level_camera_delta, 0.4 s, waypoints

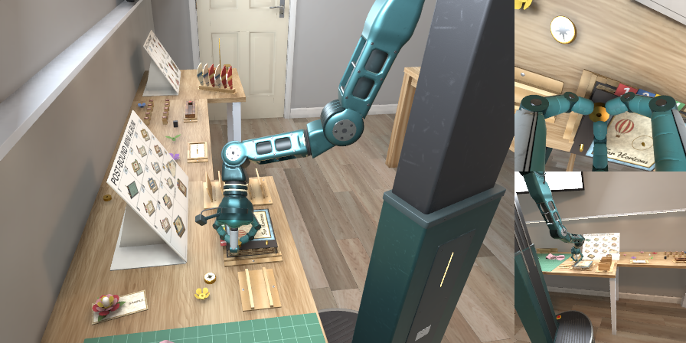R -47 682 753, 0 100 0, 3 0 100, 19, tips 0 -18 135, 14 8 135, -16 9 135. Base. Camera 709, 1 52 86, 100 -1 0

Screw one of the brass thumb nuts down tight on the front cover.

R502500500501584501485t500514490i482490485m520488484 B500500500
